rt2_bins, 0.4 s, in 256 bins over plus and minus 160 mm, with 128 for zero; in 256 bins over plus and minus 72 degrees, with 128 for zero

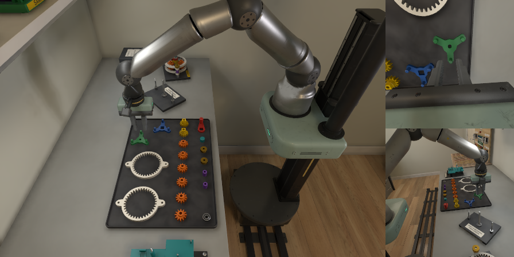R 631 142 51, 0 0 -100, 100 2 0, 24. Base. Camera 441 762 662, 0 -71 -71, -100 0 1

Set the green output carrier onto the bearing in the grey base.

0 129 130 124 128 128 127 199 128 128 128
